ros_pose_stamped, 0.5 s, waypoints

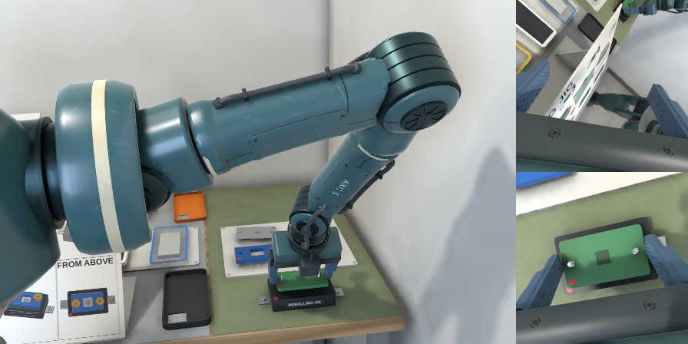R 308 -490 901, 51 -4 -86, -9 -100 0, 91. L 426 35 1212, -11 -73 -68, -87 -26 41, 110. Base. Camera -497 -271 1435, 91 -17 -37, -20 -98 -4
right_pose: {position: {x: 0.3084, y: -0.4903, z: 0.9009}, orientation: {x: 0.963, y: -0.042, z: 0.265, w: 0.010}}
right_gripper: {position: 0.0913}
left_pose: {position: {x: 0.4257, y: 0.0353, z: 1.2116}, orientation: {x: 0.777, y: -0.486, z: 0.161, w: 0.366}}
left_gripper: {position: 0.1100}
base: {forward: 0.0000, left: 0.0000, turn_left: 0.000}

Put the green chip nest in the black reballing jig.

right_pose: {position: {x: 0.3076, y: -0.4907, z: 0.8988}, orientation: {x: 0.963, y: -0.042, z: 0.264, w: 0.010}}
right_gripper: {position: 0.0817}
left_pose: {position: {x: 0.4258, y: 0.0353, z: 1.2115}, orientation: {x: 0.777, y: -0.486, z: 0.161, w: 0.366}}
